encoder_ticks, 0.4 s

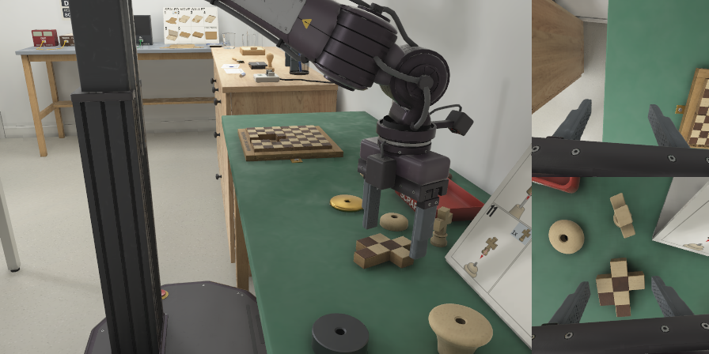R joints -7 10 35 69 -31 -66 -27, 319 -461 34, 0 0 -100, 35 -94 0, 79. L joints -8 -1 33 97 -82 -86 49, 335 329 152, 1 0 -100, -1 -100 0, 73. Torso joints 946. Base. Camera 73 -962 325, 13 92 -37, 99 -14 0
1968,2156,2451,2836,1698,1299,1744,79,1953,2036,2422,3156,1117,1069,2600,73,946,0,0,2048

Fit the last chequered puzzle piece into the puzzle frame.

1973,2165,2438,2808,1711,1319,1739,52,1953,2036,2422,3156,1117,1069,2600,73,946,0,0,2048
